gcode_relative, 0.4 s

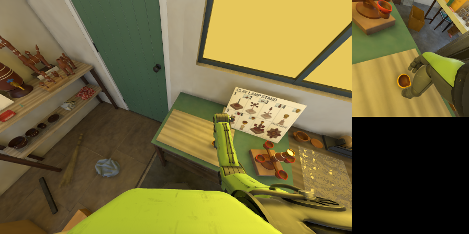R 434 -261 895, 28 3 -96, -93 -23 -28, 61, tips 15 9 124, 24 84 125, 6 84 125, -10 40 66. Base. Camera 123 2 1638, 56 2 -83, 3 -100 0

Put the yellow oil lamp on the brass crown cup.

G91 G1 X2.9 Y-1.5 Z-19.2 A-0.6 B8.8 C-5.6 S61.1
